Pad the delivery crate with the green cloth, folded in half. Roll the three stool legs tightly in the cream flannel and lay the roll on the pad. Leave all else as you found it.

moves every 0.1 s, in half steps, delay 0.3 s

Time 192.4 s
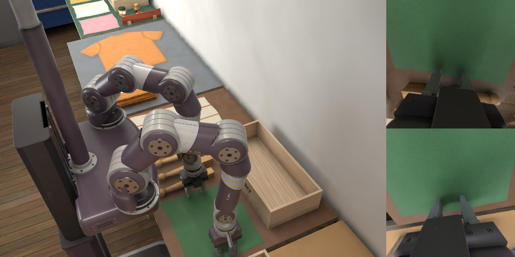C541 R507780410500600500594500535044e509653410 L483780472500600500407500464044e477653473

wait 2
L497508501
R500504500500500500493 L497506501500500500493
L499506502
R499504502
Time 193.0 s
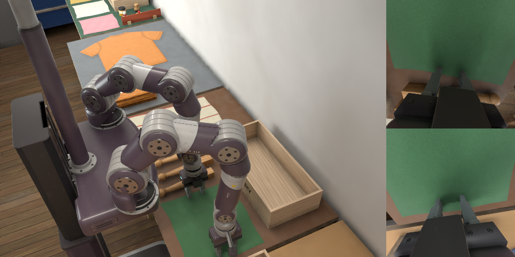C541 R507780410500600500594500535044e509653410 L483780472500600500407500464044e477653473

hold
hold
R502504501503500499494 L499506502500500500494
hold
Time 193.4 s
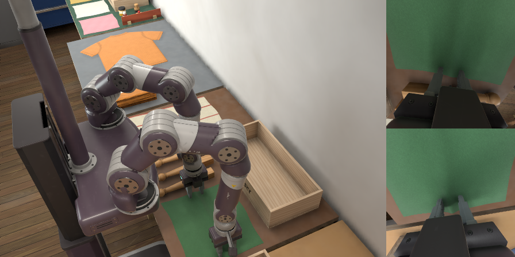C541 R507780410500600499594500535037e509653410 L484780472500600500407500464037e476653474

R502504501500500500500 L499506502
hold
R499504502
hold
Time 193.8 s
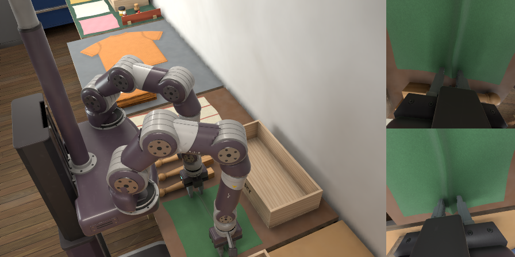C541 R507780410500600500594500535031e509653410 L484780472500600500407500464031e477653474

hold
hold
R499504502500500500494 L499506502500500500494
hold
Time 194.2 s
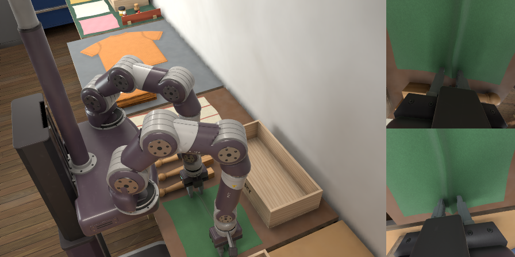C541 R507780410500600500594500535031e509653410 L484780472500600500407500464031e477653474

R501504503 L501506503
hold
hold
R502504501503500499493 L499506502500500500493
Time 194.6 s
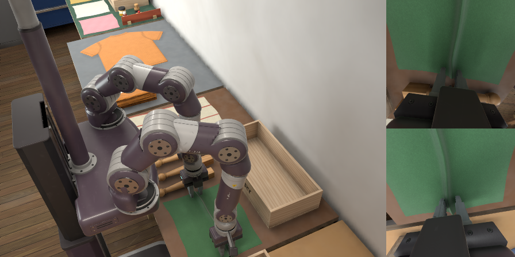C541 R507780410500600499594500535025e509653410 L484780472500600500407500464025e477653474

L501506503
R502504501500500500500
hold
R501504503500500500494 L499506504500500500494
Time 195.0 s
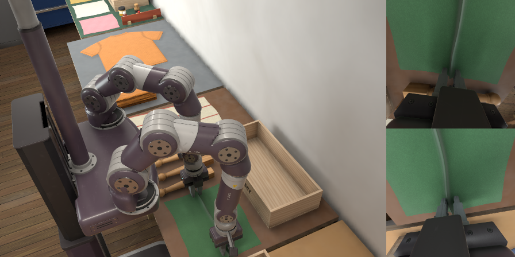C541 R507780410500600500594500535018e509653409 L484780472500600500407500464018e477653474

hold
L499506504
hold
hold
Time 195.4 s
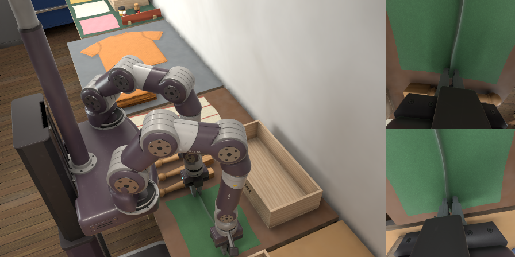C541 R508780410500600500594500535012e509653410 L484780472500600500406500465012e477653474

R502504501500500500496 L499506504500500500496
hold
L499506504
hold
R501504503501500498495 L499506504500500500495
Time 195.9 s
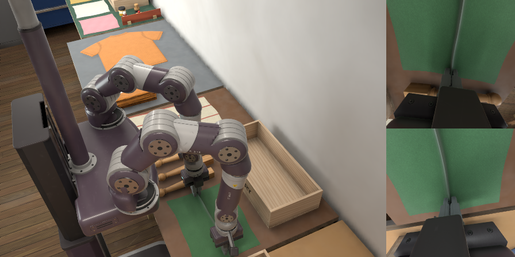C541 R508780410500600500594500535006e509653410 L485780472500600500406500465006e477653474

hold
L500506504
hold
R502504501 L499506502
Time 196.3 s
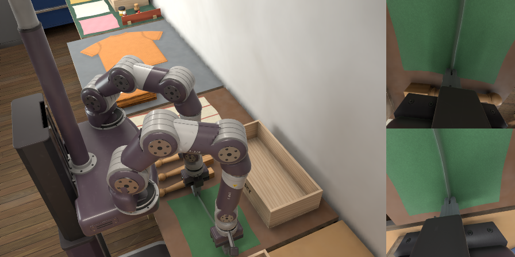C541 R508780410500600500594500535002e509653410 L485780472500600500406500465002e477653474

hold
hold
hold
hold
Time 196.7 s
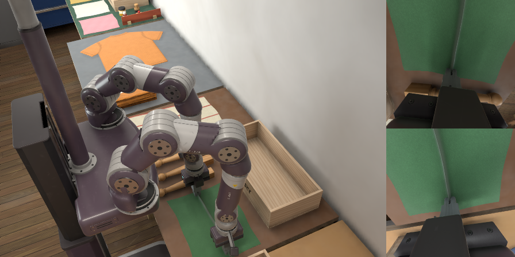C541 R508780410500600500594500535002e509653410 L485780472500600500406500465002e477653474

R500468500 L499470502
R502430501 L499434504e471438512
R499412502 L499414504e461422517
R495410502 L496412505
R497412501 L498412506
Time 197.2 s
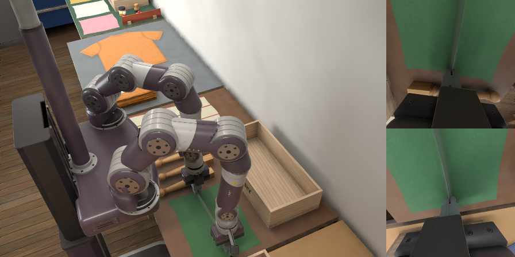C541 R509773410501600500594499535002e507646410 L485773472500600500406500465002e474647475

R500416504 L500416506
R507422516 L504424517
R513428527500500500500 L507432531502500501500
R519438544501498498500 L514440546501498496500
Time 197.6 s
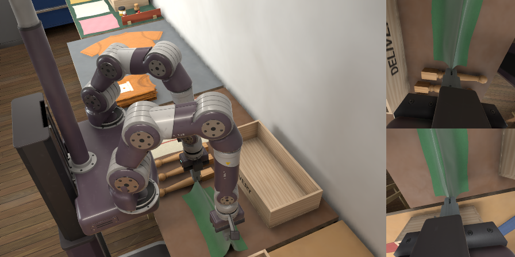C541 R509755410501600500594499535002e498628411 L486754473501600500406501465002e466630479

R522446558501498496500 L519448559
R528454569504498495500 L524456570503498497500
R532458577504498495500 L527462578504498495500
R533462578502498494500 L529464578505498493500
